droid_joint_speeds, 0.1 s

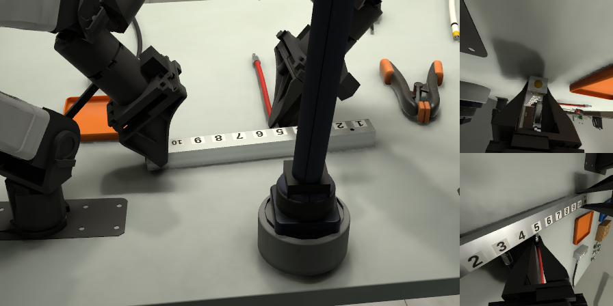R joints 43 9 130 15 59 43, 221 7 21, -8 63 -77, -11 77 63, 10. L joints 33 -45 160 38 62 -43, 166 167 18, 9 -62 -78, 99 12 1, 30. Camera -638 103 578, 82 -3 -58, -4 -100 -1

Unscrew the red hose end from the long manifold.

[0.11, 0.01, -0.22, 0.39, 0.30, -0.03, 0.67, 0.00, 0.00, 0.00, 0.00, 0.00, 0.00, 0.74]
